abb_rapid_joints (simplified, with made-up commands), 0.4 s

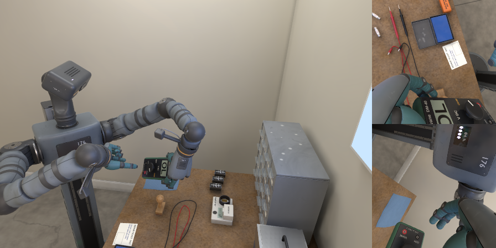R joints 94 13 -65 81 -41 88 42, 333 118 288, -2 85 -53, -95 -18 -26, 59, tips 15 10 125, 24 84 125, 6 84 125, -10 40 67, -21 39 60. L joints -53 143 54 63 137 -109 -4, 390 240 249, -80 13 -59, -48 46 75, 76, tips 15 0 125, 23 -90 125, 6 -90 125, -10 -43 56, -22 -42 51. Torso joints 670. Camera 1025 -136 796, -72 52 -45, 58 81 0
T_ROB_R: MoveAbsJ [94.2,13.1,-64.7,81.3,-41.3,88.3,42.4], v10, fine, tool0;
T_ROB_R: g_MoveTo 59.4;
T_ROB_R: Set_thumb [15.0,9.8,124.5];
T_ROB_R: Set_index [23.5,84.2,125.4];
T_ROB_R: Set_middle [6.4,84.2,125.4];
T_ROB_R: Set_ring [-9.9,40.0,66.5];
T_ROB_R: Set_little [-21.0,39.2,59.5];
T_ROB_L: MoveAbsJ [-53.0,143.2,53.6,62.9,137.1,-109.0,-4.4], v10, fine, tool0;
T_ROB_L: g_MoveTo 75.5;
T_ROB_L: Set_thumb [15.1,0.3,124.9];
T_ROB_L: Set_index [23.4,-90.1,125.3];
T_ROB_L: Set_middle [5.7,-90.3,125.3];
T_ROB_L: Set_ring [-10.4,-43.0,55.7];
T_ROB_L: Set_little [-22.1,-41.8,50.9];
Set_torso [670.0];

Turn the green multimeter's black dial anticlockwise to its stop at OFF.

T_ROB_R: MoveAbsJ [94.0,9.6,-66.2,78.7,-42.8,87.5,41.7], v60, fine, tool0;
T_ROB_R: g_MoveTo 59.2;
T_ROB_R: Set_thumb [15.2,9.7,124.5];
T_ROB_R: Set_index [23.5,84.5,125.2];
T_ROB_R: Set_middle [6.3,84.7,125.4];
T_ROB_R: Set_ring [-9.8,40.2,66.0];
T_ROB_R: Set_little [-21.1,39.2,59.0];
T_ROB_L: MoveAbsJ [-53.2,143.3,53.6,62.5,137.3,-109.3,-4.5], v10, fine, tool0;
T_ROB_L: g_MoveTo 60.7;
T_ROB_L: Set_thumb [17.9,-49.6,117.9];
T_ROB_L: Set_index [21.7,-61.9,122.7];
T_ROB_L: Set_middle [5.2,-63.2,120.2];
T_ROB_L: Set_ring [-10.6,-43.4,55.5];
T_ROB_L: Set_little [-21.6,-41.7,50.8];
